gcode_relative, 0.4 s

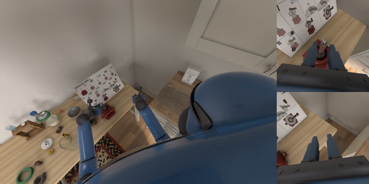R 514 -272 203, 72 -26 -64, -33 -94 0, 23. L 586 29 176, 60 -48 -64, -63 -78 -1, 30. Base. Camera 111 -63 894, 51 -28 -82, -49 -87 -1

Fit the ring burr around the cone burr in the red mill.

T2 G91 G1 X-36.9 Y59.1 Z33.3 A-1.1 B0.6 C0.8 S69.7
